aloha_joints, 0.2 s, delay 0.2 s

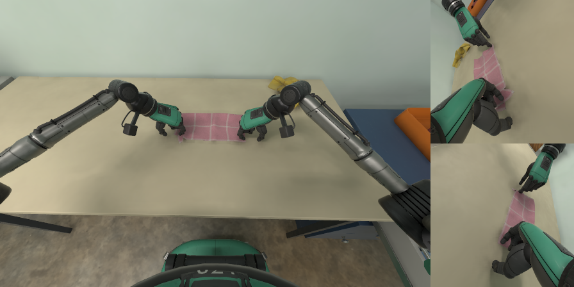R joints 44 37 -40 101 64 -79 -42, 500 -129 800, 7 -18 -98, 20 97 -16, 25, tips 15 19 125, 15 75 125, 7 43 74, -10 40 66, -21 39 60. L joints 56 48 -55 97 79 -66 -49, 523 158 799, 15 14 -98, -14 98 12, 25, tips 15 -19 124, 15 -74 125, 6 -43 74, -10 -40 66, -21 -39 59. Torso joints 215. Base. Head 0 45. Camera 147 0 1254, 59 0 -81, 0 -100 0
[0.984, 0.842, -0.965, 1.692, 1.371, -1.145, -0.862, 0.26, 0.015, -0.019, 0.124, 0.015, -0.074, 0.125, 0.006, -0.043, 0.074, -0.010, -0.040, 0.066, -0.021, -0.039, 0.059, 0.776, 0.653, -0.690, 1.758, 1.123, -1.387, -0.725, 0.26, 0.015, 0.019, 0.125, 0.015, 0.075, 0.125, 0.007, 0.043, 0.074, -0.010, 0.040, 0.066, -0.021, 0.039, 0.060, 0.215, 0.000, 0.000, 0.000, 0.001, 0.786]

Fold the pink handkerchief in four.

[0.938, 0.904, -0.965, 1.797, 1.354, -1.130, -0.812, 0.26, 0.015, -0.019, 0.124, 0.015, -0.075, 0.125, 0.006, -0.043, 0.075, -0.010, -0.041, 0.065, -0.021, -0.039, 0.059, 0.726, 0.696, -0.687, 1.850, 1.116, -1.387, -0.679, 0.26, 0.015, 0.020, 0.125, 0.016, 0.076, 0.125, 0.007, 0.043, 0.073, -0.010, 0.040, 0.066, -0.021, 0.039, 0.060, 0.215, 0.000, 0.000, 0.000, 0.002, 0.786]
